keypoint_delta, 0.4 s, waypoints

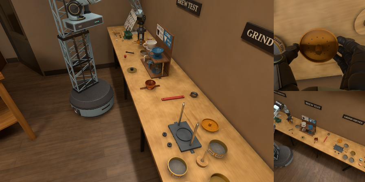R 50 848 2059, -1 100 -1, 0 1 100, 110, tips 0 -70 176, 30 56 178, 0 64 178, -30 55 178. Base. Camera 1738, 0 63 77, 100 0 0

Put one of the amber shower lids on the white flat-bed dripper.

R522408378500500515500500484t500515501i500491499m500493500r500491499 B500500500
